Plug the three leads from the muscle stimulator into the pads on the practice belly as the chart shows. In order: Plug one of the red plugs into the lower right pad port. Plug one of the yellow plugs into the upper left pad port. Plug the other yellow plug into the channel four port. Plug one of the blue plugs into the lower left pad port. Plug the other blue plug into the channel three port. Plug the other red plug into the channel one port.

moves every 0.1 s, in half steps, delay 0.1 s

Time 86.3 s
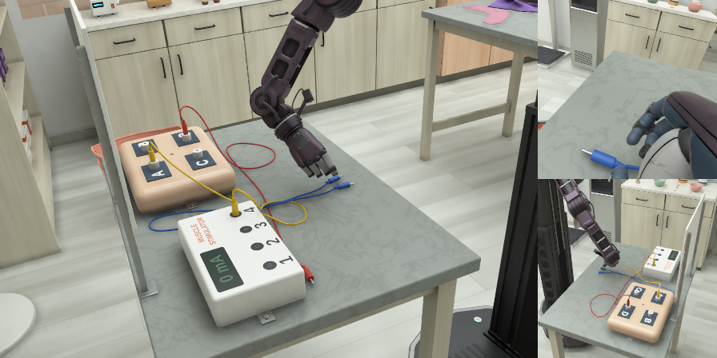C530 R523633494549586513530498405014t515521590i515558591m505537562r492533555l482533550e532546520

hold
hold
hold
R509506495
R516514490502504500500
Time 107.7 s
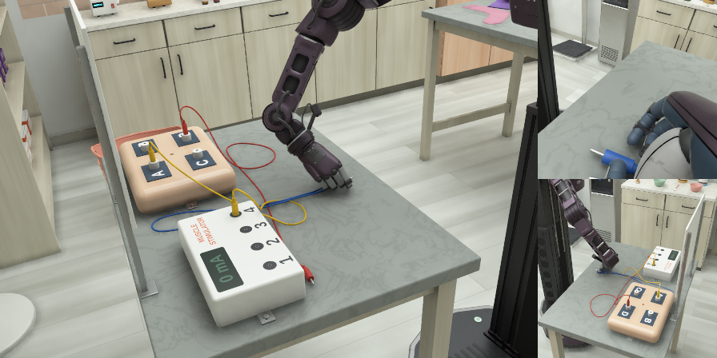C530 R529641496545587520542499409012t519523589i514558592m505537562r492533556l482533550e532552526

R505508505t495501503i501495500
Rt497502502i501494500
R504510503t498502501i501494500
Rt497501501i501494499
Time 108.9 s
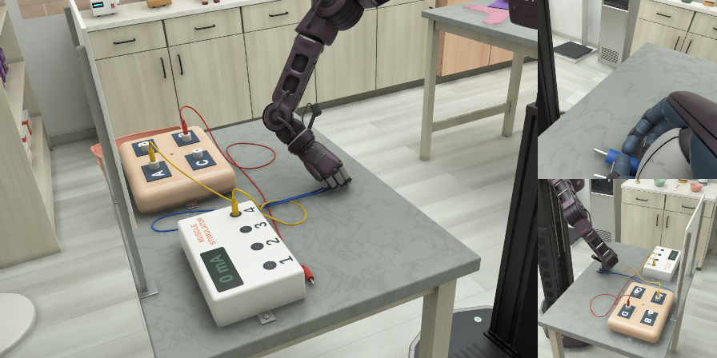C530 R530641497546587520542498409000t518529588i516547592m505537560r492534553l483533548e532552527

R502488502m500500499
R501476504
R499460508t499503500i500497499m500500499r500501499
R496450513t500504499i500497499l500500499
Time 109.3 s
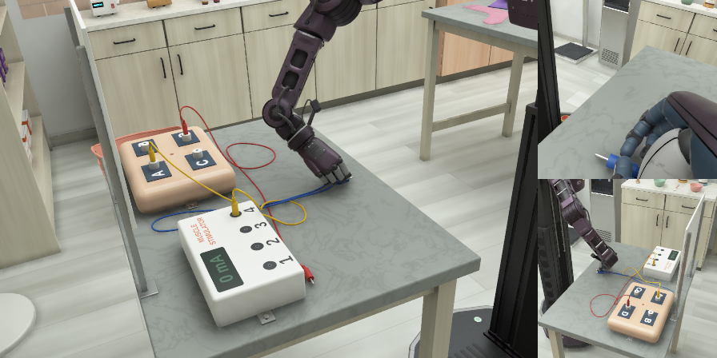C530 R530637498546587520542498409000t515530589i516542590m505537559r492534553l482533548e532549530

R493454515t500504501i500500501m500500503r500500503l500500502
R496464513
R499478506t500504501m500500503
R500490502t500504500
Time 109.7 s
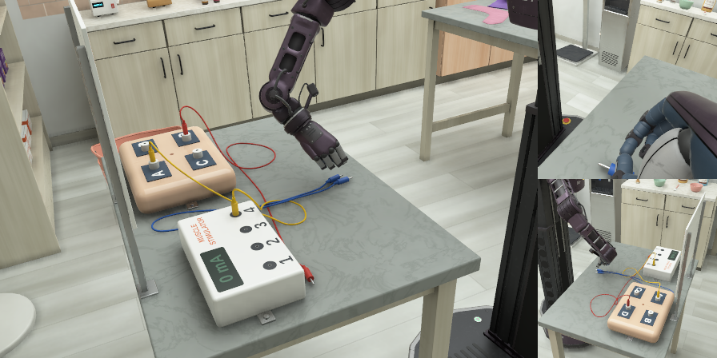C530 R528629500546587519542498409000t515533590i516543591m505537562r492534555l482533550e532543535

Rt500501500
Rt500502499i500497499m500500499r500500498l500500499
R498502498t500500499i500499499r500500499
R495506495t500495500i499505500
R489512494502500500500t500490501i499512500m500500501r500500501l500500501
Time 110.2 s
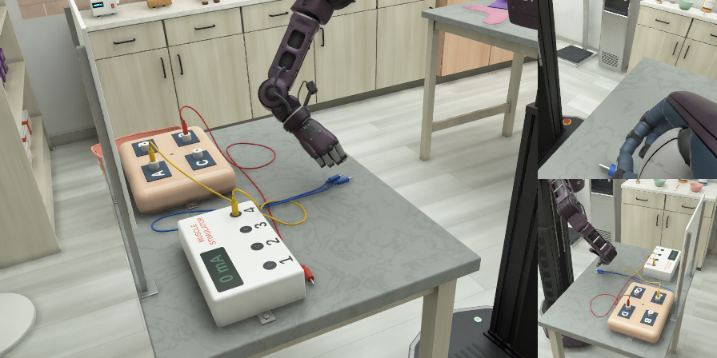C530 R528630500546587519542498409000t514533591i516543591m505536561r492534554l482533549e531544534

R483518493t500489500i498513500
R481520493
R485516493
R492512497
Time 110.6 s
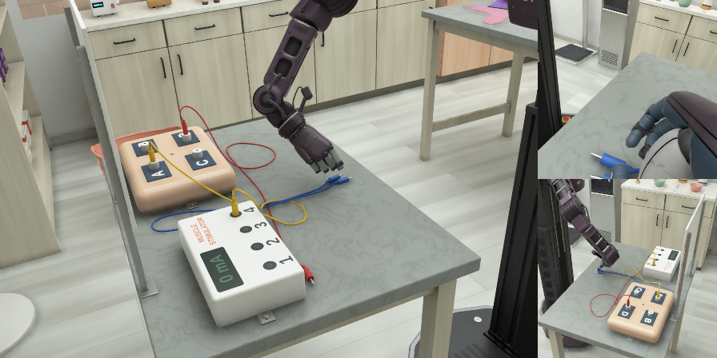C530 R524633499546586520542499409012t514522591i514556591m505536562r492534555l482533550e531548529

R498504498498500502500
hold
hold
hold
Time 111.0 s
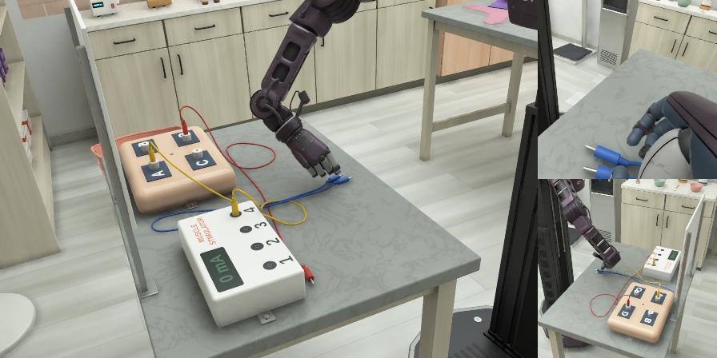C530 R524634499546587519542498409013t514522591i514557591m505536562r492534555l482533550e531548528

hold
R502500498
R511508498
R519516495
R530524491
R532528489
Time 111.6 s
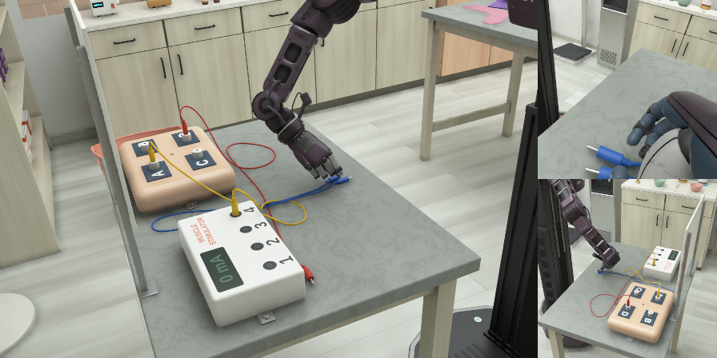C530 R526636499546587519542498409013t514522591i514557591m505536562r492534555l482533550e532550528

R526530492
R515528494
R507524497
R504524501500498500500t497497502
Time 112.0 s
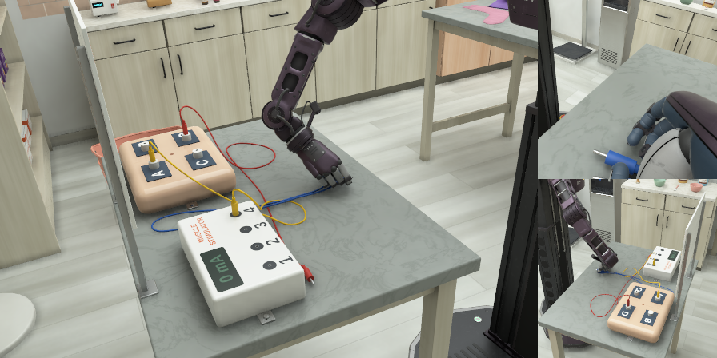C530 R529641497546587519542498409010t517524588i514557591m505536562r492534555l482533550e532553527

hold
Rt494495505
Rt493494505
Rt492493506
Rt491492506
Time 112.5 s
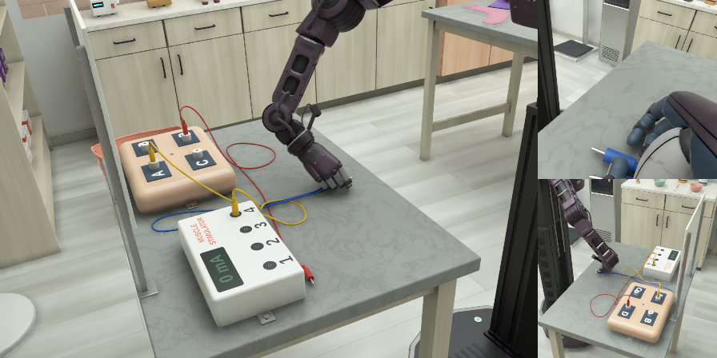C530 R529641497545587520543499410009t520525587i514557591m505536562r492534555l482533550e532553526

Rt490491506
R507518505498500498500t488490506
R507514507t487490506
R505510507t486490505i500499500
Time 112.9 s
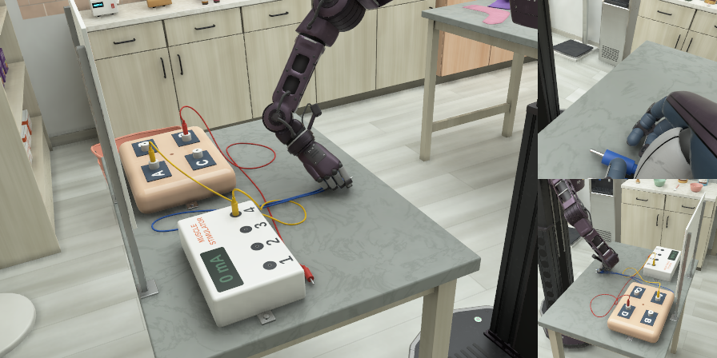C530 R529641496545587521542500409011t519524589i514557591m505536562r492534555l482533550e532553526

R505508507t494499502i501495500
R503510507t496500501
Rt497501501i500495500
Rt497501501i500495500
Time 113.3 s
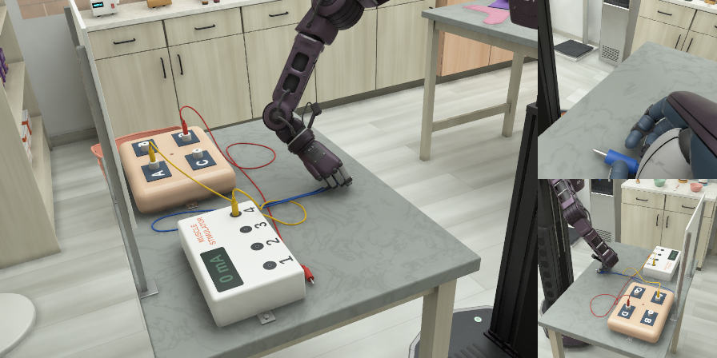C530 R529641497545587521542499409007t518525588i515552591m505536562r492534555l482533550e532552527

Rt497501502i501495500
Rt497501502i501495500
Rt497501502i501495500
Rt496502502i500495500
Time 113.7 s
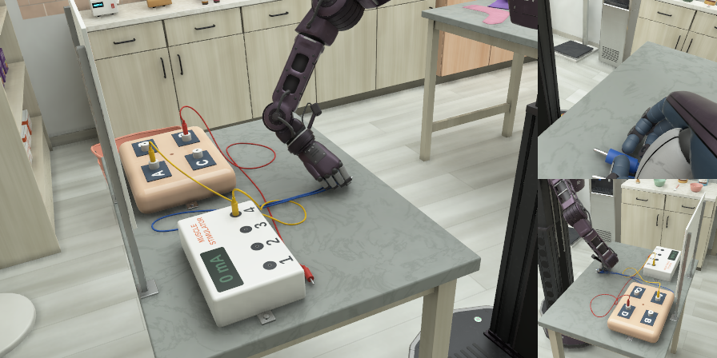C530 R529641497546587520542499409001t518528588i516547592m505536562r492534555l482533550e532553527

Rt497500501i500497498
Rt497501501i501495497m500500499r500500499l501500499
R504504503t497500501i501495496m500500498r500500498l501500498
R502498500
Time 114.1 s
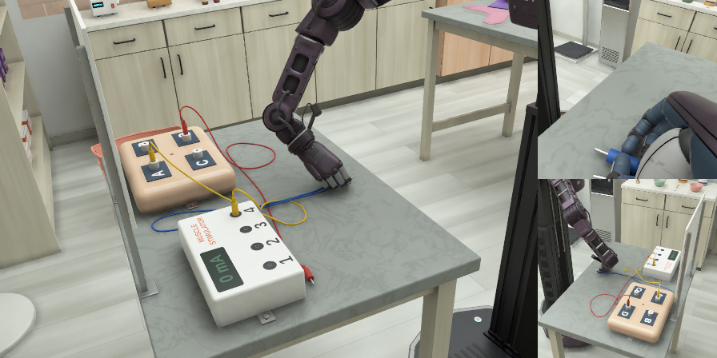C530 R530641497546587520542498409000t518529588i516547592m505537561r492534554l482533549e532553527

R502490502m500500498r500500498
R502478502
R499464508t499503500i500497499m500500499l500500499
R496452512t500504499i500497500m500500499
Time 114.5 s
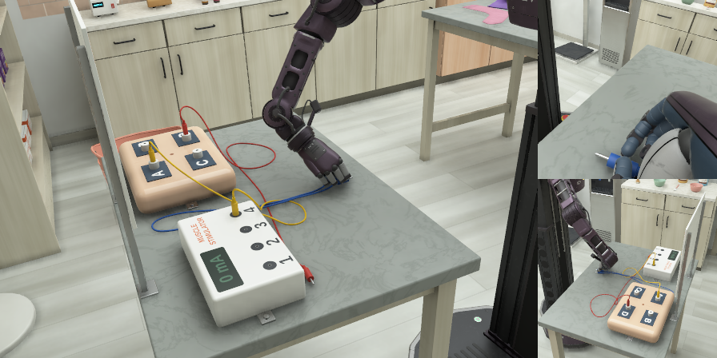C530 R529637498546587520543498410000t515529589i516543589m505536559r492534553l483533548e532549530

R495452515t500504501i500500502m500500503r500500503l500500502
R496460513i500500502
R497474508t500503501
Rt500504500
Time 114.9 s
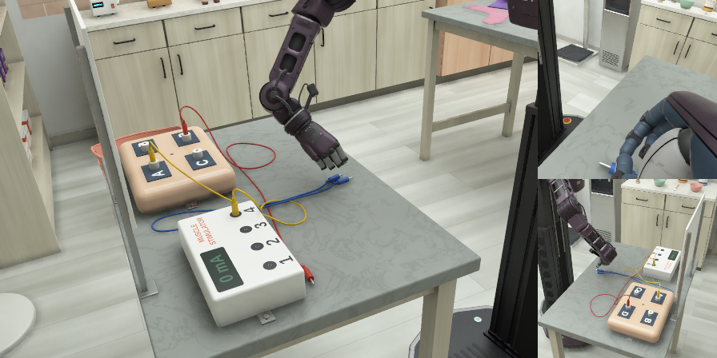C530 R528630501546587520543498410000t515532590i516543592m505536562r492534555l482533550e532543535

Rt500504500
Rt500502499i500497498m500500499r500500499l500500499
R500500498r500500498
R496504497t500498499i500501499r500500499
R490510496t500492500i499510500l500500501
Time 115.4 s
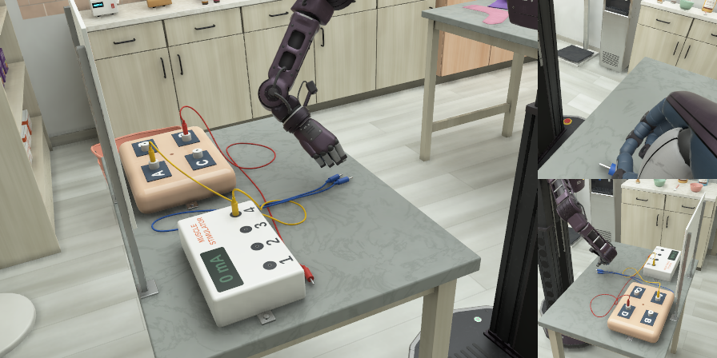C530 R528629501546587520543498410000t515533591i516543591m506536561r492534554l482533549e532543534

R485516493t500489500i498514500m500500501r500500501
R483520493
R485518493i499506500
R488514496
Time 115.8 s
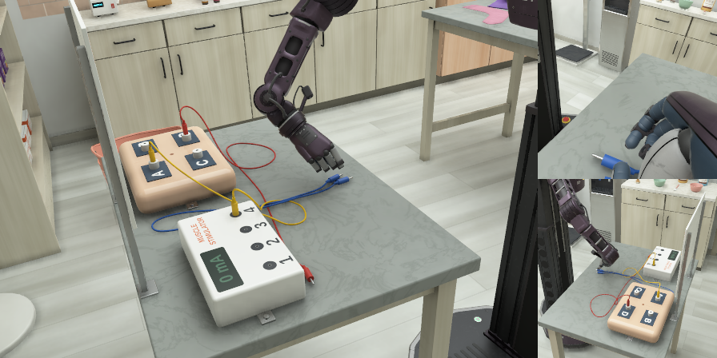C530 R525633500546586520543498410011t514523590i514556591m506536562r492534555l482533550e531548529

R494508497
hold
hold
R504500499
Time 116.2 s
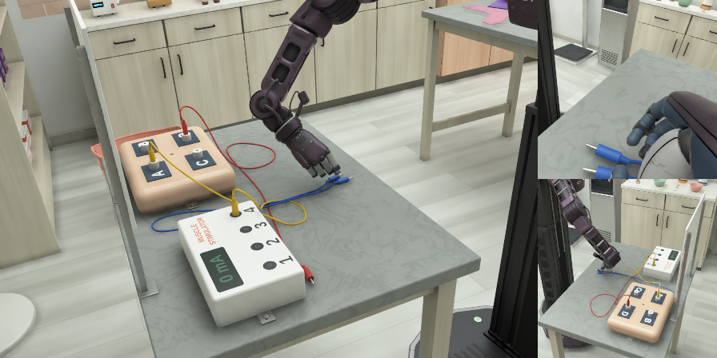C530 R524634499546587520543498410012t514522590i514557591m506536562r492534555l482533550e531549528

R511506498
R519514493
R528522490
R532528489500498500500
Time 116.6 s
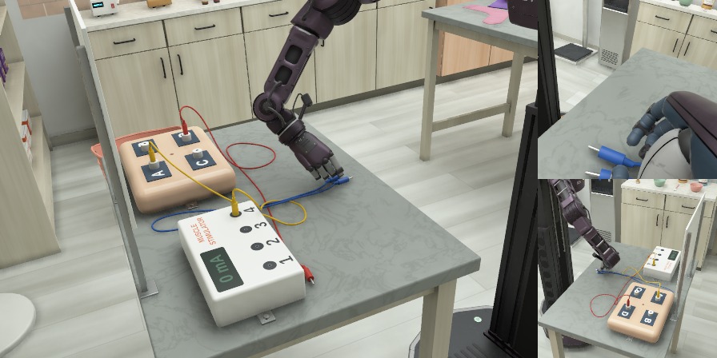C530 R526637498546587520543498410012t514522590i514557591m506536562r492534555l482533550e532550528

R526530492
R515528494
R507524497
R504522501t498498502
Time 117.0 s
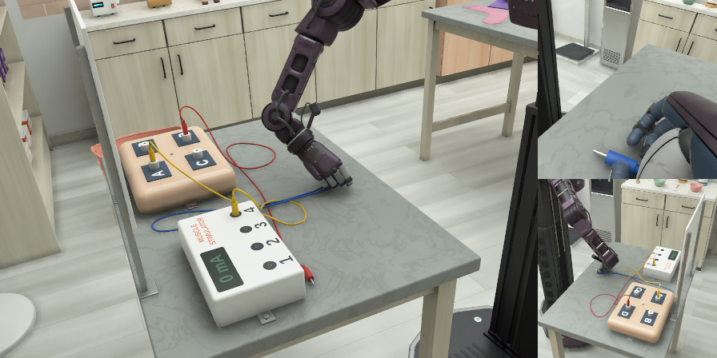C530 R529641497546587520543498410010t518524588i514557591m506536562r492534555l482533550e532553526

Rt496497503
Rt494496504
Rt493495504
Rt492494505
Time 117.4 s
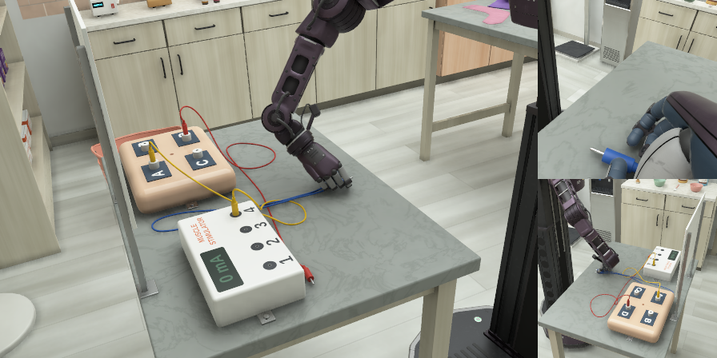C530 R529641496545587521543499410010t519524588i514557591m506536562r492534555l482533550e532553526

Rt491494505
Rt490494504
R507514505t489494504
R507508505t488494504i500499500
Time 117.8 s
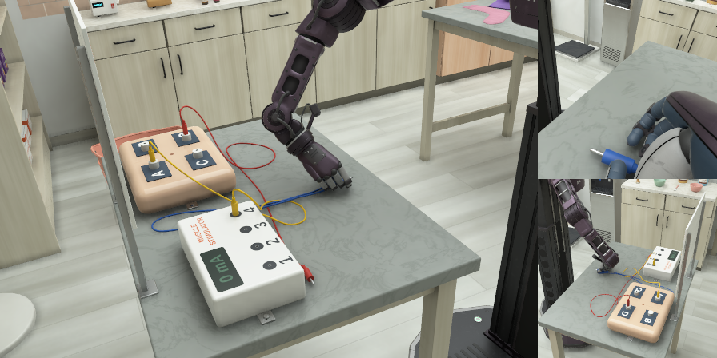C530 R529641496545587521543500410011t518523588i514557591m506536562r492534555l482533550e532553526

R505506505t494501503i500495500
Rt497502502i501495500
R503510505i501495500
Rt498501501i501495500
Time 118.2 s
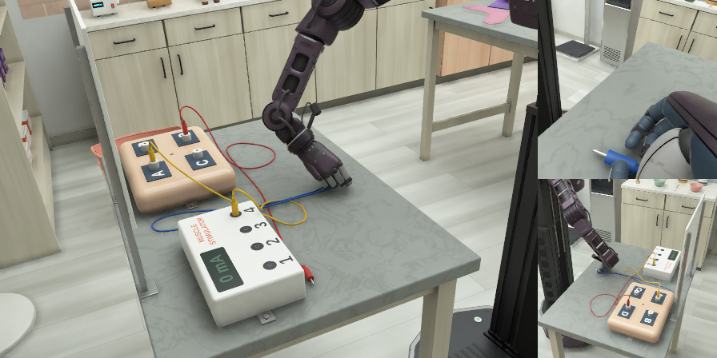C530 R529641497545587521543499410006t517526589i515552592m506536562r492534555l482533550e532553527

R506508501t497501501i500495500
Rt497501502i500495500
Rt497501502i500495500
Rt497497502i500499500
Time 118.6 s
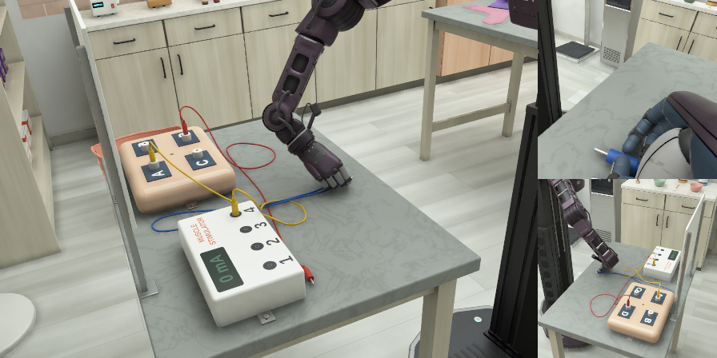C530 R529641497546587521543499410001t517529589i515548592m506536562r492534555l482533550e532553527

Rt498501500i501496497m500500499l500500499
Rm500500498r500500498
R504504501t498502500i501495497l500500498
R502498502m500500498
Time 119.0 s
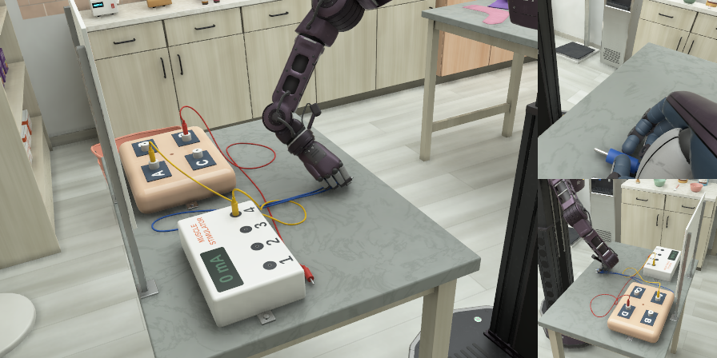C530 R530641497546587520543498410001t517529588i516547592m506536560r492534554l482533549e533553527

R502488502
R501478504r499501499
R499464506t499503500i500497499
R496452512t499503500i500497500m500500499l500500499
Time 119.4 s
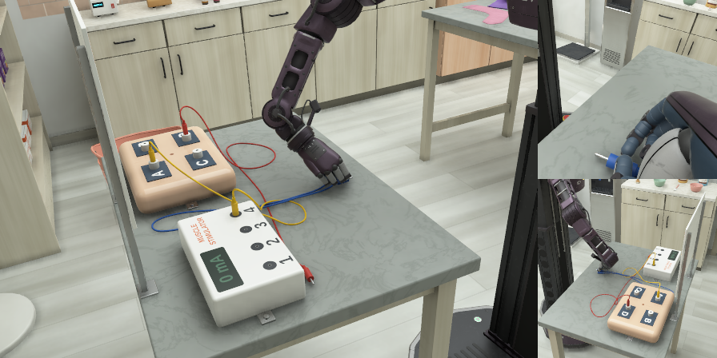C530 R529637498546587520543498410000t515530588i516543589m506536559r491534552l482533548e532550530

R493452515t499503502i500499502m500500503r500499503l500500502
R495460515t500503502
R496474510t500504501i500500501
R500488502t500505500
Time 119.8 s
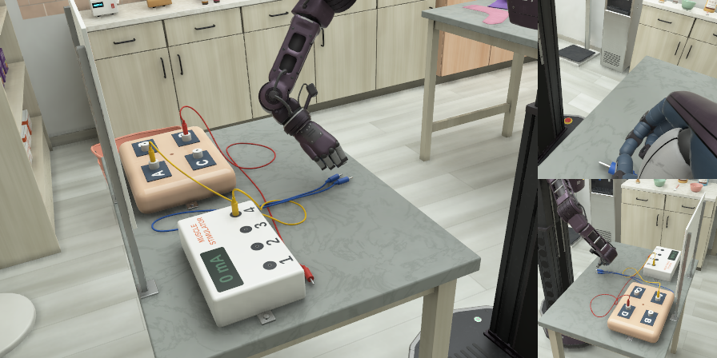C530 R528629501546587520543498410000t515533591i516543592m506536562r491533555l482533550e532544535

Rt500503498i500496498m500500499r500501499l501500500
Ri501496498m500500498r500500498l501500498
R500500498t501501498i501497498
R494504497t501497500i500503499l500500499
R488510496t500491501i499511500m499500502r500500501l500500501
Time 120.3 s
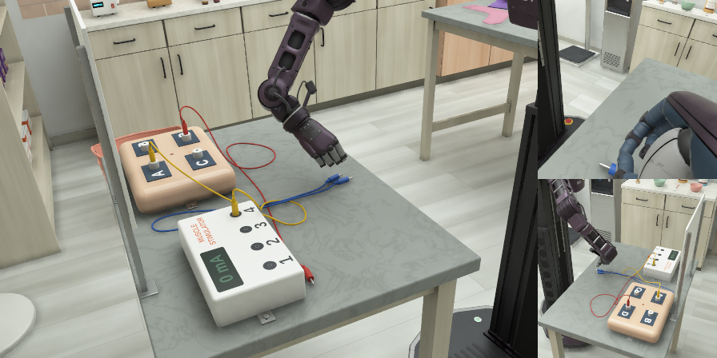C530 R528629501546586520543498410000t515533590i516542592m506536560r492533554l482533548e532544534

R483518493t499489501i498514500
R483520491t499491501
R487520492t500495500r500500501l500500501
R491514494t500498499
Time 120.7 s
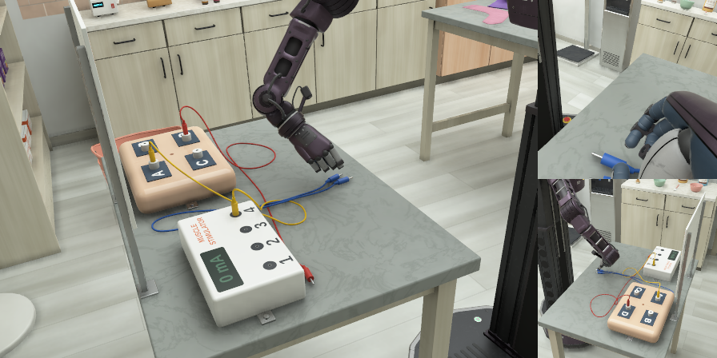C530 R524633499546586520543498410011t514523591i515556591m505536562r492533555l482533549e531548529

hold
hold
hold
R511506498t500501500i500499500
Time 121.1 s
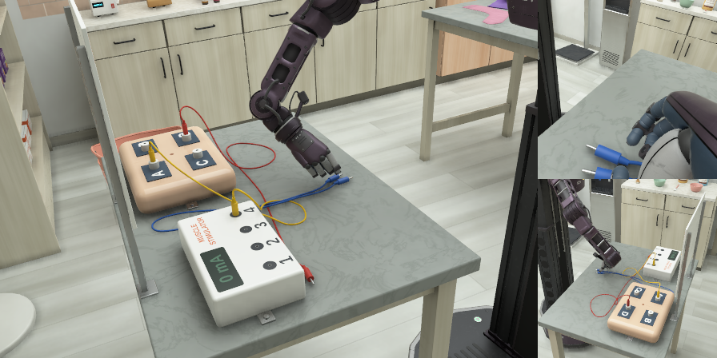C530 R524634499546586520543498410012t514522590i514557591m505536562r492533555l482533550e531549528

R519514493t501506498i501494498m500500499r500501499l500500499
R530524491t500503499i500497499m501500500r500501500l501500500
R534530489t501508498i501493497m500500498r500500498l501500499
R528532492t500500501i500499500m500500501r500500501l500500501
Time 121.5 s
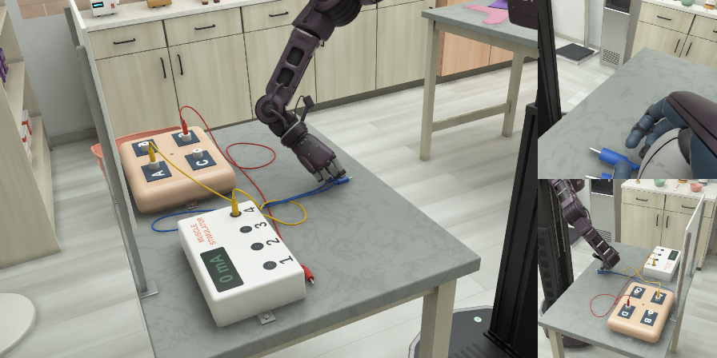C530 R528638498546586520543498410006t515526589i515552590m505536561r492534555l482533549e532551528

R515528494t500498502i500502502
R505522497i499504502
R504520501t498496502
R503520505t496495502
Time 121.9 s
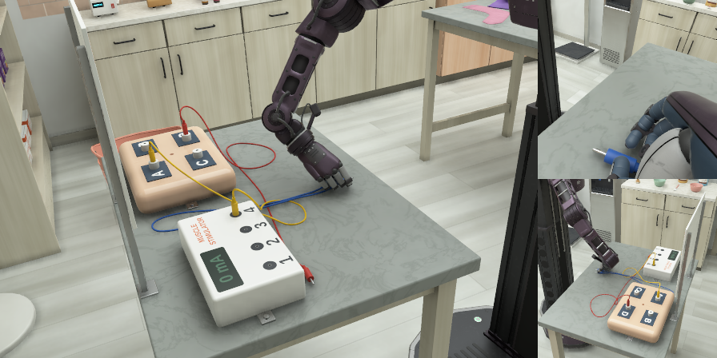C530 R529641496546587521543499410005t519528588i515555591m505536562r492534556l482533550e533554526

Rt495494503
Rt494493504
R507516505t493493504
Rt492493504
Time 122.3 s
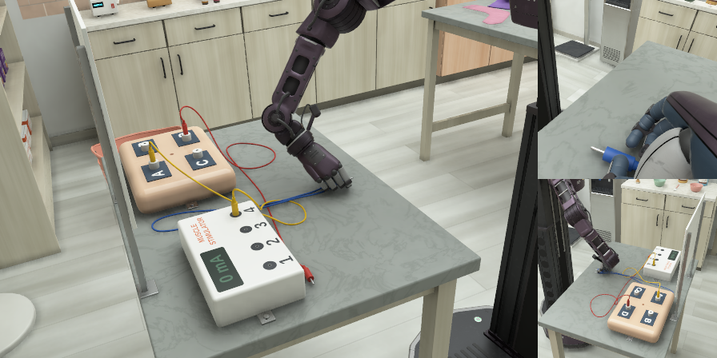C530 R529641496545587521543499410006t519527587i515555591m505536562r492534556l482533550e533554526

Rt491493505
Rt490493505
Rt489492505
R505514509t488492504
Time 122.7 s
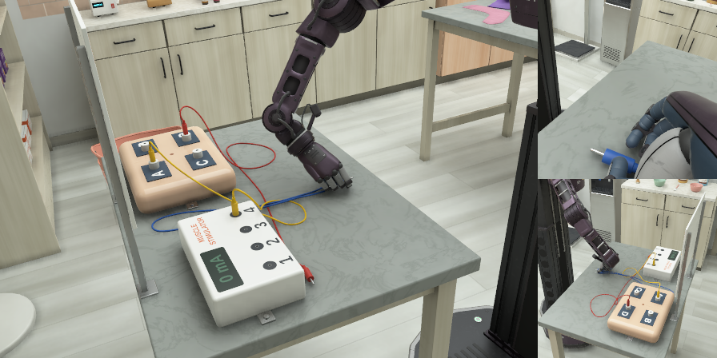C530 R529641496545587521543500410007t519526588i515555591m505536562r492534556l482533550e532553526

R505508509t488491505i500499500
R505508509t494499503i500495500
Rt497501501
R503510505t498502500i500495500
